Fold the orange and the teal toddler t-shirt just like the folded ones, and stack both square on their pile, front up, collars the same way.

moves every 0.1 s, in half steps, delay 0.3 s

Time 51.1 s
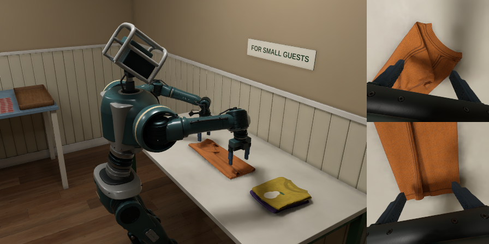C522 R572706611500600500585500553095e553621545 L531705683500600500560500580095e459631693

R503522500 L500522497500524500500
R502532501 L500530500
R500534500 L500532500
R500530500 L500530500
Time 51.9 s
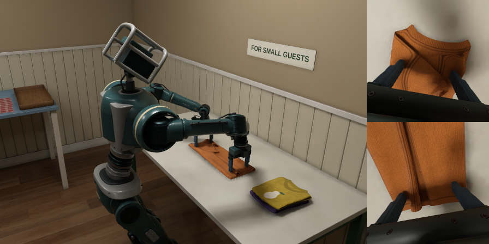C522 R572717611500600500586500551095e553628547 L531716683500600501586500551095e460637692

R500504500
R500504500
hold
hold
hold
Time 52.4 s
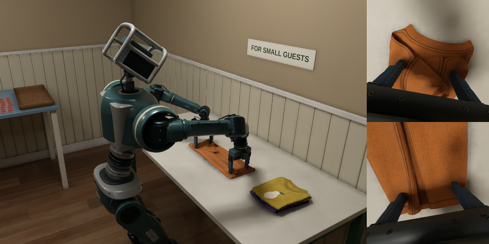C522 R572719611500600500586500551095e552630548 L531718683500600500586500551095e461638691

R504504501500496500500 L490506493500494500500
R509504501500490500500 L482506484500488500500
R513502502500484500500 L470504476501484498500
R515502503500478500500 L464504471501480498500
R515502506500476500500 L462504468500478500500e478488514
R514504508500478500500 L463504466500476500500e486492509
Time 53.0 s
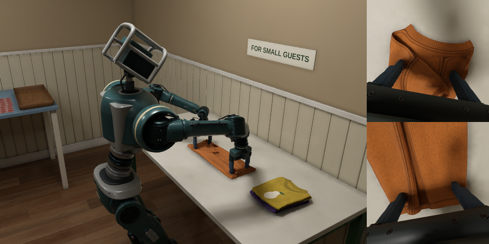C522 R573719611500600500584500554095e552630548 L529718681500600500584500554095e459638692

R514504508500478500500 L465504463500476500500
R514502508500476500500 L464504461500476500500
R513504509500476500500 L464506461500476500500
R512504511500476500500 L466506461500476500500
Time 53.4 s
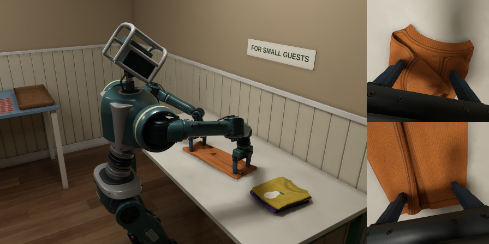C522 R577719613500600500573500568095e552631550 L521718673501600501573499568095e455636695

R509502511500478500500 L468504459499478502503
R509504511500478500500 L469504461500478503500
R506504512501480498500 L475504467502480501500
R503502510501486498500 L482504474500486500497
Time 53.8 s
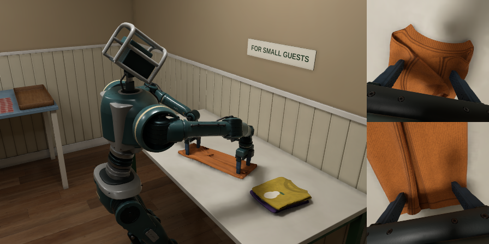C522 R579719615500600500560500580095e550633553 L514718665501600500560499580095e451636697

L488504486500492500500
L495504496
R502504501
hold
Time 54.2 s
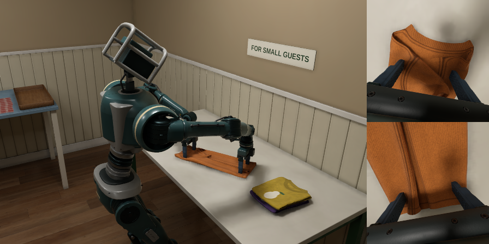C522 R580719617501600500550500587095e549634555 L509718659500600500550500586095e450637697

hold
L500504500502500501503
L500504500502500501503
L499504502500500500497
hold
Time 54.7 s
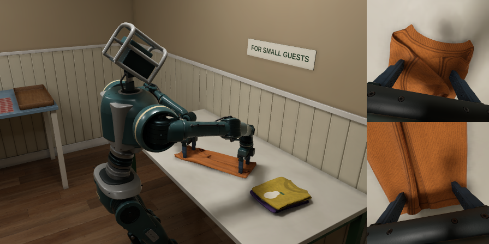C522 R581719617501600500550500587095e549635555 L509718658501600500549500587095e450637697

hold
hold
R501504506500492500500 L493504490502494501500
R503504510500486500500 L485504477502486501500
R502504514500480500500 L477504464502480501503
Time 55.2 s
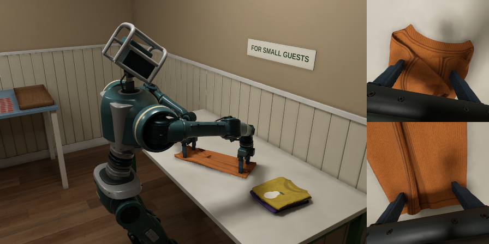C522 R581719617501600500550500587095e549635555 L509718658500600500550500587095e450637697

R503504517500476500500 L474504454500476500500
R502504518502474501500 L473504448501474498500
R500504520502474501500 L474504447500474500500
R499504522500474500500 L477504446500472500500e521508488
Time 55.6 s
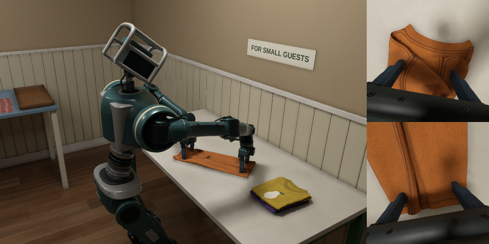C522 R581719618501600500543500590095e548636558 L507718655500600500544500590096e450638697

R495504524500472500500 L478504445502472501500e525512486
R494504523501472498500 L478504445502472501500
R491504523501472498500 L479504443500472500500
R490504525500472500500 L484504444500474500500
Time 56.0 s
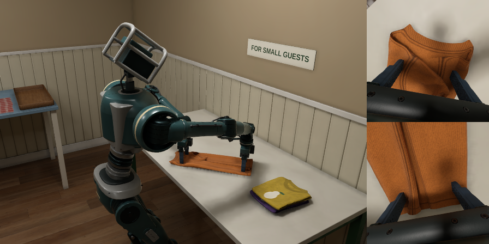C522 R581719623500600500523500597095e545638563 L501718642501600500523500597097e453640695

R488504523500472500500 L487506443502472501500
R486504522502472501500 L488504442502472501500
R482504524502472501500 L488504442500472500500
R481504523500472500500 L491504441500472500500
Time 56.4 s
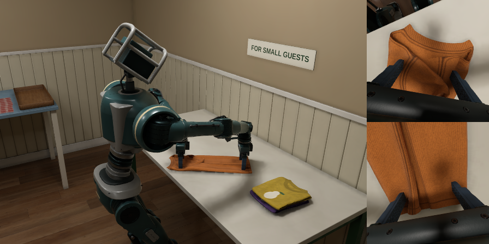C522 R580719627501600500505500600095e542639568 L497718632501600500505500600097e458645691

R478504524500470500500 L493504441500472500500
R476504522502472501500 L497504443502472501500
R474504523502472501500 L497504443500470503500e533522457
R471504523500470500500 L498504444500470500500
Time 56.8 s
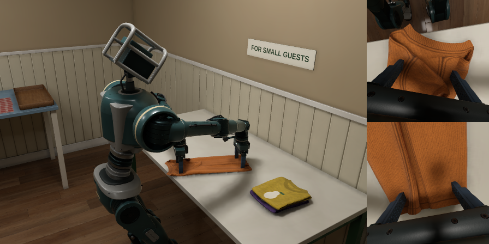C522 R576719632500600499482501598095e539640572 L495718618501600500482500598097e464651685

R469504522500472500500 L501506447500472500500
R473504517502476501500 L503504455502478501500
R480504510502482501500 L503504468502484501500
R488504506 L501506481500490500500
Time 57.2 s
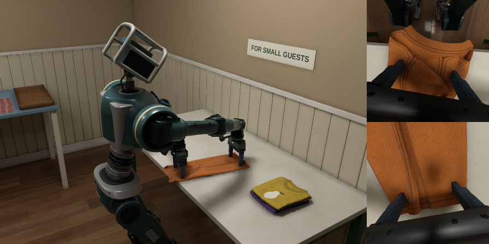C522 R572719636500600500464501593095e536640575 L495718607500600500464500593097e471656676

hold
hold
hold
R499478502500502500495 L500480503500500503492
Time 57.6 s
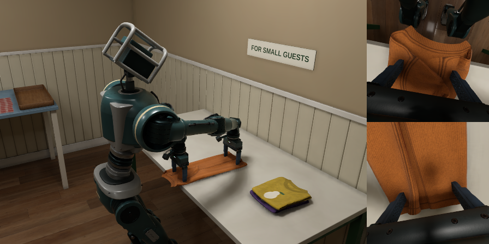C522 R567719639500600500450501586095e536640576 L495718598501600500450500587097e474659670

R500454500500504500490 L502456504500498503490
R502450497502512501500 L505450506500492500500
R502464494502522501500 L509458511500486500495
R506478492500528500500 L514470518502480501500
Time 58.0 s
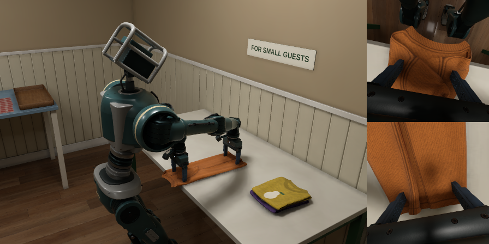C522 R567718640501600499450501587091e537639575 L495717599501600500450500586097e475658670

R508486489499532502494 L518480523502474501497
R511492485499536502500 L522486528500472500500
R509494484500536500497 L525488533500472500496
R513494482500534500500 L529488535500472500500
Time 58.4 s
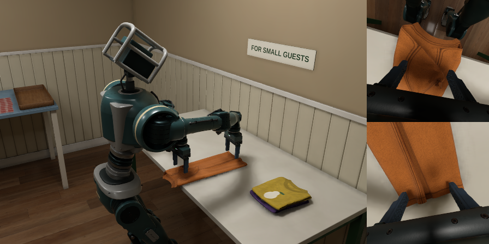C522 R567709639501600500463500593085e541633571 L497708601500600501441500581083e475655672

R515494479500534500496 L531490539500472500497
R516496477500536500500 L534492542500472500500
R515496479500536500497 L537494544500472500496
R517498480499534502500 L540494546500474500500
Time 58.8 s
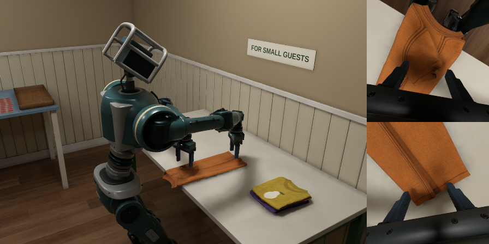C522 R570708635500600500489500599076e543631568 L503705608500600501425500566076e473653676

R516498482499534502497 L542494545501474498497
R514498481500534500500 L543496546501472498500
R513498482500534500496 L546496546500472500497
R512500487500534500500 L546498543500472500500
